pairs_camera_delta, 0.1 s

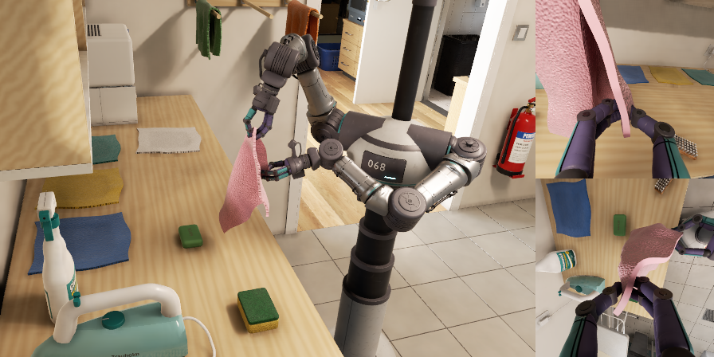R -32 -99 1081, -36 86 35, 83 12 55, 1, tips 0 -6 96, 8 7 97, -8 7 96. L -9 -14 1204, -96 27 -6, -19 -49 85, 0, tips 0 4 94, 8 -4 95, -8 -6 95. Camera 740, 6 -88 -47

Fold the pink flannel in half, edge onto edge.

R: position x=-6 y=+4 z=-1 rotation rx=-5.2 ry=+10.6 rz=+5.1 grip=-1 thumb thumb_x=+0 thumb_y=+2 thumb_z=-1 index index_x=+0 index_y=-2 index_z=-1 middle middle_x=+0 middle_y=-1 middle_z=+0 | L: position x=+13 y=-1 z=-4 rotation rx=-4.7 ry=+4.0 rz=-1.8 thumb thumb_x=+0 thumb_y=-17 thumb_z=-11 index index_x=+0 index_y=+11 index_z=-5 middle middle_x=+0 middle_y=+13 middle_z=-6
